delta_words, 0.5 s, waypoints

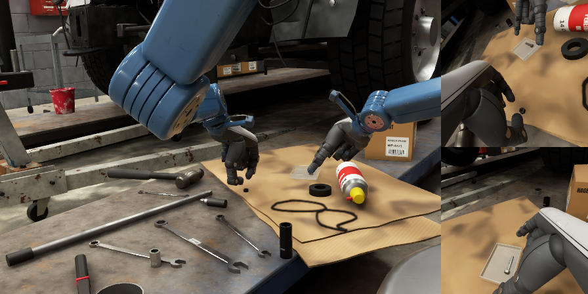R 273 372 1269, -60 77 21, 33 0 94, 91, tips 22 -10 176, 21 143 178, 9 62 106, -14 57 94, -30 55 85. L 46 390 1152, 2 100 2, -51 3 -86, 16, tips 24 -39 155, 24 -91 156, 9 -62 104, -14 -57 92, -30 -56 83. Camera 426, -1 24 97, 100 5 0

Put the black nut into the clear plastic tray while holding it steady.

R down 10 tipaway 0 open 1t500499500i500500500m500500500r500500500l500499501 L left 2 down 13 near 1 tipaway 0 close 2t500498499i500499500m500500502r499500502l500500501
